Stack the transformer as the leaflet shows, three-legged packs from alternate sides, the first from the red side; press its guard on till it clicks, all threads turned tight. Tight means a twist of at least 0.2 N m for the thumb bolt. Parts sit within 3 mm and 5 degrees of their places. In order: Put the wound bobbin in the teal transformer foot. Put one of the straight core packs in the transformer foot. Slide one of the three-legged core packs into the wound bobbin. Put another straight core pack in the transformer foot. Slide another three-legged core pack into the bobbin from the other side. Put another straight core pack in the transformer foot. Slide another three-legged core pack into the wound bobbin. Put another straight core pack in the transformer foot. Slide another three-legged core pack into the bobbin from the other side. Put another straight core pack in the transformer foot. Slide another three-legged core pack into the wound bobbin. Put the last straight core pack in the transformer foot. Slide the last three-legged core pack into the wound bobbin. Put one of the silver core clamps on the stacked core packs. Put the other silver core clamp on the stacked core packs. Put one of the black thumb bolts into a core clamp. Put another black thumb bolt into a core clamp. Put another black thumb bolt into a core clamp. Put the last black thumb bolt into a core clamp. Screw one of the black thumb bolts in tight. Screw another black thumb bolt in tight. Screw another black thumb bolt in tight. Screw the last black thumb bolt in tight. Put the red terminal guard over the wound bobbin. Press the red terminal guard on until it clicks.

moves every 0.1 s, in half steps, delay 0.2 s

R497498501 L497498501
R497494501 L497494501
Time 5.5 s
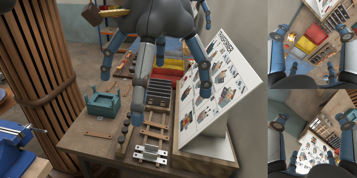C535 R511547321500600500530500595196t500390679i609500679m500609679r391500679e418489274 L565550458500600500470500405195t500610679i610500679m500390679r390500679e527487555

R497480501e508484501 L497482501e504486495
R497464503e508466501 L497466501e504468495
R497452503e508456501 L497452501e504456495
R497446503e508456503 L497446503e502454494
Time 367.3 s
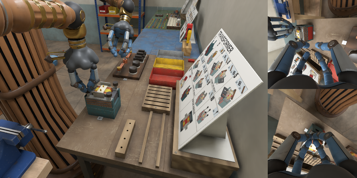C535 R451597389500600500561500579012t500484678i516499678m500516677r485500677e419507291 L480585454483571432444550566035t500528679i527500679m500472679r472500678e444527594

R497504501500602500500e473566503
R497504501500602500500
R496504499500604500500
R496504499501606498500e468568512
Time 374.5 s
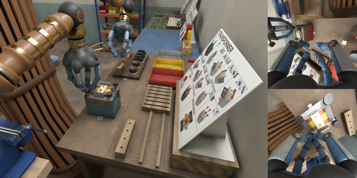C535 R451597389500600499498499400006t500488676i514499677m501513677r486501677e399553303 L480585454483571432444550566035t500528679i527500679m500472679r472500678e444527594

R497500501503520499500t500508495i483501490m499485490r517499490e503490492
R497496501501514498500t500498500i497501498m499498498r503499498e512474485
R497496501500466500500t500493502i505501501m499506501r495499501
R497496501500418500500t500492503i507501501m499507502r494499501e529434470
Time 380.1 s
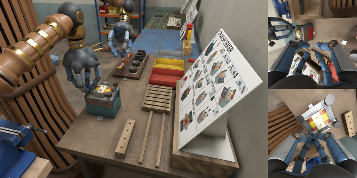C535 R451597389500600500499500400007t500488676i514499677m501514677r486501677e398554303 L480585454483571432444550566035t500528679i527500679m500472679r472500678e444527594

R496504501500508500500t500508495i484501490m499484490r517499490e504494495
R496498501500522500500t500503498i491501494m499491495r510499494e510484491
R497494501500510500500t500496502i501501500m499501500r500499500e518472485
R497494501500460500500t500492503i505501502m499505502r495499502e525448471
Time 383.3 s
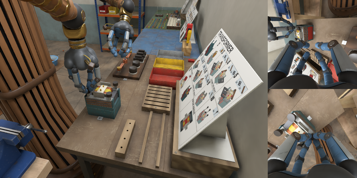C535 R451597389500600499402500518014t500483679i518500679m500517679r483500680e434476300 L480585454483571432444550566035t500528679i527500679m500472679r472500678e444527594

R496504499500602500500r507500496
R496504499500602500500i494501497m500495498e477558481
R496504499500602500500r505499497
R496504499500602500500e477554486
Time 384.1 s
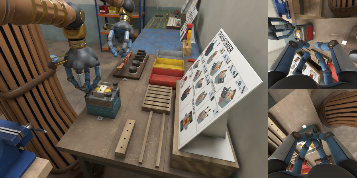C535 R451597389500600500502500600012t500484678i516499678m500515678r485500677e424497293 L480585454483571432444550566035t500528679i527500679m500472679r472500678e444527594

R496506499500602500500
R496506501500602500500
R496506501500602500500
R496506501500604500500e474566508
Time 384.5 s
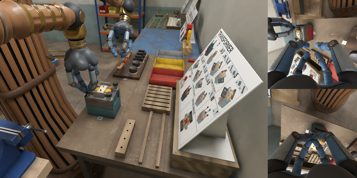C535 R451597389500600500571500571011t500484678i516499677m500515678r485500677e418510291 L480585454483571432444550566035t500528679i527500679m500472679r472500678e444527594

R496506501500606500500
R496506501500606500500
R496506501500606500500e469572517
R496506501500606500500
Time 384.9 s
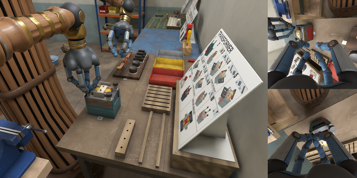C535 R451597389500600500600500500011t500485678i515500677m500515678r485500677e412524292 L480585454483571432444550566035t500528679i527500679m500472679r472500678e444527594

R497506501500606500500
R497506501500606500500m500495497r506499497e467574529
R497506501500608500500
R497506501498610499500e467578539
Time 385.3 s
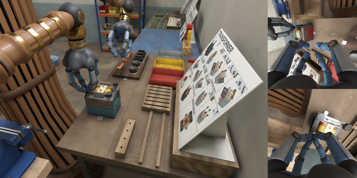C535 R451597389500600500570500428010t500486677i515500677m500515678r485501677e405540296 L480585454483571432444550566035t500528679i527500679m500472679r472500678e444527594

R497506501498586499500t500502499i495501498m500495497r507499497
R497506501500540500500t500503499i494501497m499494497r507499497
R498506499501512498500t500503498i493501496m499492496r508499496
Rt500504498i492501495m499491495r510499495
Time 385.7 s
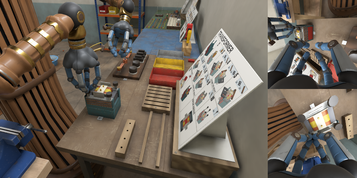C535 R451597389500600500500500400008t500487677i515499677m501514677r486501677e398555304 L480585454483571432444550566035t500528679i527500679m500472679r472500678e444527594

Ri490501495m499490495
R498502499500510500500i492501495m499491495r509499495e506492496
R498496499500524500500t500498500i497501498m499497498r503499498e511482491
R497492501500502500500t500494502i503501501m499503501r497499501e519466483
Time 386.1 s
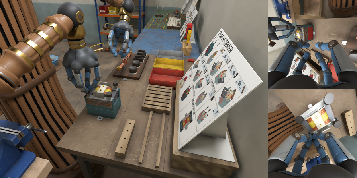C535 R451597389500600500497500400007t500488676i515499677m501514677r486501677e398555304 L480585454483571432444550566035t500528679i527500679m500472679r472500678e444527594

R497492501500448500500t500492503i505501502m499506502r494499502e527444471
R496496499500410500500i506500503m500506502r494499502e533430467
R496498499500398500500
R498498499502398501500m500501500e529430472
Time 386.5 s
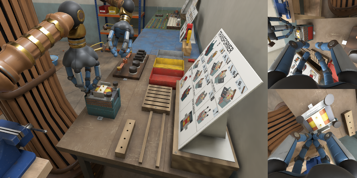C535 R451596389500600500508500400014t500483678i516500677m500516678r484500678e402548300 L480585454483571432444550566035t500528679i527500679m500472679r472500678e444527594

R499498497502398501500
R499500497502398501500
R496500499502398501500e527432484
R496498499500398500500
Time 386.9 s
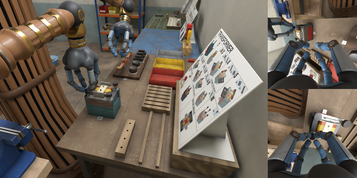C535 R451596389500600499583500444020t500480679i520500679m500520678r480500679e410529293 L480585454483571432444550566035t500528679i527500679m500472679r472500678e444527594

R498498499500406500500e515462493
R498498499502414501500r501500500
R497498497502414501500
R498500499500408500500
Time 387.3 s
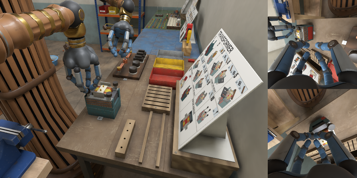C535 R451596389500600500599500515020t500480679i520500679m500520678r480500679e415518292 L480585454483571432444550566035t500528679i527500679m500472679r472500678e444527594

R498500499500404500500
R498498499500402500500e527440503
R496498499500402500500
R496498499500402500500
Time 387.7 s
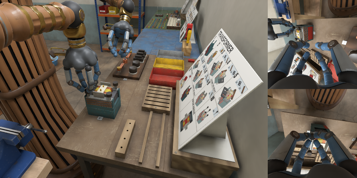C535 R451596389500600500564500577020t500480679i520500679m500520678r481500679e420506292 L480585454483571432444550566035t500528679i527500679m500472679r472500678e444527594

R498498499500402500500e525442509
R496500499500402500500
R498500499500402500500
R499498497500402500500
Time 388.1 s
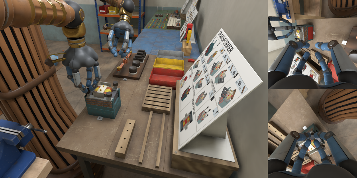C535 R451596389500600500494500600020t500480679i520500679m500520678r481500679e426493294 L480585454483571432444550566035t500528679i527500679m500472679r472500678e444527594

R499498497500402500500
R496498499500402500500e523448521
R496498499500402500500
R496502499499412502500t500505500i495500500m500496501r505500500
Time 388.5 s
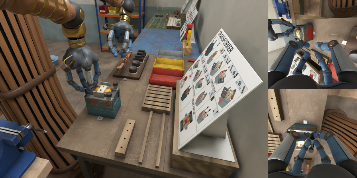C535 R451596389500600500427501568020t500480679i520500679m500520678r481500679e430482297 L480585454483571432444550566035t500528679i527500679m500472679r472500678e444527594

R496510499500438500500
R498514499502478501500t500503500i497500499m500498500r502500499
R497508497502538501500t500504497i492500496m500494496r507500496
R496508499500584500500t500505497i491499495m501492495r508500495e484550484
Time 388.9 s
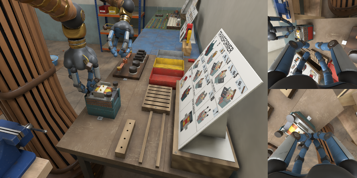C535 R451597389500600499402500520015t500483679i518500680m500517680r483500680e433477299 L480585454483571432444550566035t500528679i527500679m500472679r472500678e444527594

R496508499500600500500e483554483
R496506499500602500500t500504498i492500496m501494497
R496506499500602500500
R496506499500602500500r507500497
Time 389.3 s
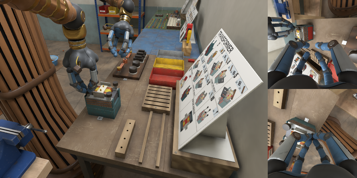C535 R451597389500600500429500570013t500484678i517500679m500516678r484500678e429487296 L480585454483571432444550566035t500528679i527500679m500472679r472500678e444526594

R496508499501600498500e475560487
R496506499501600498500e475560491
R496506499500602500500
R496508499500602500500
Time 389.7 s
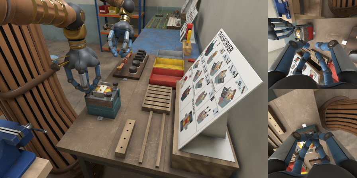C535 R451597389500600500497500600013t500484678i517500679m500516678r485500678e423499292 L480585454483571432444550566035t500528679i527500679m500472679r472500678e444527594

R496508501500602500500e475564498
R496506501500600500500e477560500
R496506501500600500500
R496508501500604500500
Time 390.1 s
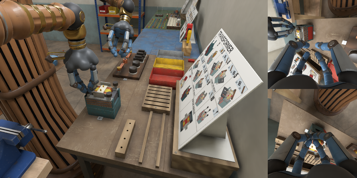C535 R451597389500600500567500574012t500484678i516500679m500516678r485500678e418512291 L480585454483571432444550566035t500528679i527500679m500472679r472500678e444527594

R497506501500606500500e468572506
R497506501501606498500
R497508501501606498500e468570514
R497506501500606500500e469570517
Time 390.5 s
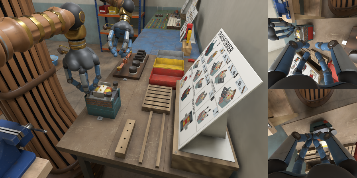C535 R451597389500600500600500506012t500484678i516500679m500516678r484500678e411527293 L480585454483571432444550566035t500528679i527500679m500472679r472500678e444527594

R497506501500606500500t500504498m500495497r507498496
R498508499500606500500
R498508499500606500500m499495498r507498497e464574532
R497508501500608500500e466574537
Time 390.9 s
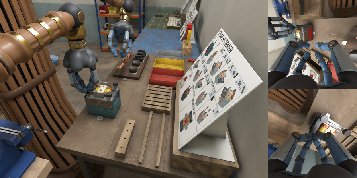C535 R451597389500600500580500441010t500486677i515499678m501515678r485502678e405539296 L480585454483571432444550566035t500528679i527500679m500472679r472500678e444527594

R496508501498608499500t500502499i493502497m498494498r507497497e464578543
R496510501498578499500t500503498i492502496m497493496r509496495e473558535
R497510501500534500500i491503495m497492495
R496510501500510500500t500504498i490504495m496491495r511495494
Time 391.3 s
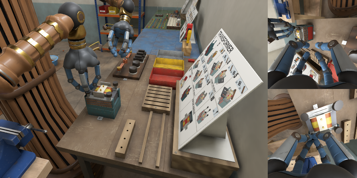C535 R451597389500600500506500400007t500487676i514496677m504514677r486505678e397557305 L480585454483571432444550566035t500528679i527500679m500472679r472500678e444527594

Rt500505497i489504494m496490494r512495493
Ri488504493m496489494r513496493
R496502501500494500500t500503498i491504495m496492495r510496494e511482487
R496494501500482500500t500496501i500504499m496500499r501496498e525452471
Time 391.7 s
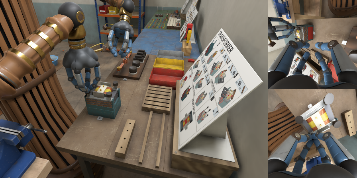C535 R451597389500600500499500400007t500488676i514496677m504514677r486505677e396558306 L480585454483571432444550566035t500528679i527500679m500472679r472500678e444527594

R497492501500456500500t500490503i507504501m496507501r493496501e531436464
R498494499502424501500t500489503i509502502m498509502r491496502e531430464
R496496499502406501500i509501502r491498502
R496498499502404501500i505500501
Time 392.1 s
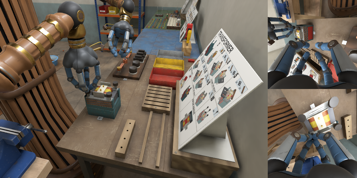C535 R451596389500600499525499403016t500482678i517500677m500517677r483502677e403545299 L480585453483571432444550566035t500528679i527500679m500472679r472500678e444527594

R499504497500432500500
R499510497500472500500e505482493
R498514499e497498497
R496514499e494504498
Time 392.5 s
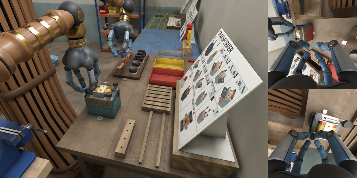C535 R451597389500600499573499432027t500477679i523500679m500523679r477500678e407536295 L480585454483571432444550566035t500528679i527500679m500472679r472500678e444527594

R496510499
hold
hold
Rt500504500i496500500m500496500r503500500
